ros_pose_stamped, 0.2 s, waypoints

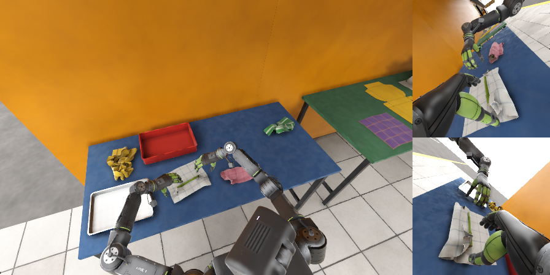R 598 21 900, 3 32 -95, 10 94 32, 72, tips 15 3 124, 21 90 126, 4 90 125, -13 92 121, -27 91 109. L 546 225 889, 11 -28 -95, -33 90 -30, 96, tips 26 3 126, 21 -108 123, 5 -108 125, -13 -114 119, -30 -110 99. Base. Camera -25 188 1909, 64 -19 -74, -30 -95 -2
right_pose: {position: {x: 0.5978, y: 0.0210, z: 0.8995}, orientation: {x: 0.051, y: 0.986, z: 0.161, w: 0.006}}
right_gripper: {position: 0.0722}
right_thumb: {thumb_x: 0.0149, thumb_y: 0.0033, thumb_z: 0.1244}
right_index: {index_x: 0.0210, index_y: 0.0905, index_z: 0.1255}
right_middle: {middle_x: 0.0041, middle_y: 0.0905, middle_z: 0.1250}
right_ring: {ring_x: -0.0126, ring_y: 0.0917, ring_z: 0.1214}
right_little: {little_x: -0.0274, little_y: 0.0909, little_z: 0.1086}
left_pose: {position: {x: 0.5456, y: 0.2252, z: 0.8890}, orientation: {x: -0.172, y: 0.973, z: -0.150, w: 0.030}}
left_gripper: {position: 0.0960}
left_thumb: {thumb_x: 0.0255, thumb_y: 0.0032, thumb_z: 0.1257}
left_index: {index_x: 0.0215, index_y: -0.1083, index_z: 0.1231}
left_middle: {middle_x: 0.0045, middle_y: -0.1081, middle_z: 0.1250}
left_ring: {ring_x: -0.0133, ring_y: -0.1139, ring_z: 0.1193}
left_little: {little_x: -0.0302, little_y: -0.1096, little_z: 0.0985}
base: {forward: 0.0000, left: 0.0000, turn_left: 0.000}

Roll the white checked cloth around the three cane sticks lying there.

right_pose: {position: {x: 0.5978, y: 0.0211, z: 0.8995}, orientation: {x: 0.051, y: 0.986, z: 0.161, w: 0.006}}
right_gripper: {position: 0.0723}
right_thumb: {thumb_x: 0.0150, thumb_y: 0.0032, thumb_z: 0.1244}
right_index: {index_x: 0.0210, index_y: 0.0912, index_z: 0.1255}
right_middle: {middle_x: 0.0033, middle_y: 0.0906, middle_z: 0.1250}
right_ring: {ring_x: -0.0126, ring_y: 0.0917, ring_z: 0.1215}
right_little: {little_x: -0.0274, little_y: 0.0923, little_z: 0.1076}
left_pose: {position: {x: 0.5456, y: 0.2252, z: 0.8891}, orientation: {x: -0.174, y: 0.973, z: -0.149, w: 0.030}}
left_thumb: {thumb_x: 0.0155, thumb_y: 0.0122, thumb_z: 0.1227}
left_index: {index_x: 0.0215, index_y: -0.1062, index_z: 0.1242}
left_middle: {middle_x: 0.0044, middle_y: -0.1073, middle_z: 0.1245}
left_ring: {ring_x: -0.0128, ring_y: -0.1066, ring_z: 0.1211}
left_little: {little_x: -0.0282, little_y: -0.1046, little_z: 0.1025}
base: {forward: 0.0001, left: 0.0001, turn_left: 0.000}
